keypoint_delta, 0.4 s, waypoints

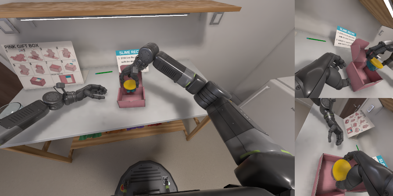R -95 387 429, 0 100 0, -93 0 37, 72, tips 14 6 124, 24 92 125, 6 94 125, -10 43 56, -22 42 51. L -261 440 401, 89 46 6, 6 0 -100, 40, tips 15 -19 125, 21 -74 125, 4 -75 125, -13 -75 121, -28 -77 109. Base. Head -4 45. Camera 1335, 1 77 64, 100 -1 0

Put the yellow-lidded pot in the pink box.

R498538500488499506514499494t503534495i499483500m500484499r500500500l500500500 L500500500500500504501500495t500500500i500501501m500500500r500500500l500500500 B500500500 E500500
